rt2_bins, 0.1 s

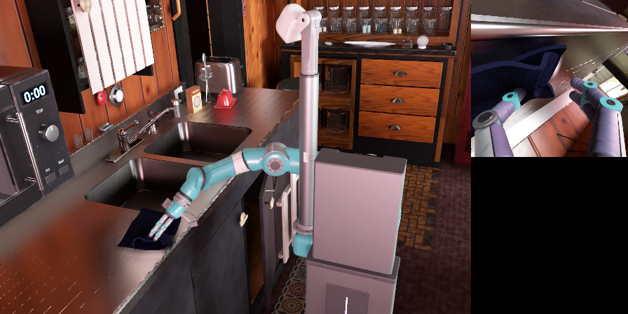R -258 599 946, -68 42 -60, -73 -42 54, 55, tips 0 -37 122, 10 32 123, -10 32 123. Camera -1278 -195 1839, 81 38 -45, 40 -91 -7

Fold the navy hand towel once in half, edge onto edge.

0 128 128 128 129 129 129 90 128 128 128 128 128 128 128 128 128
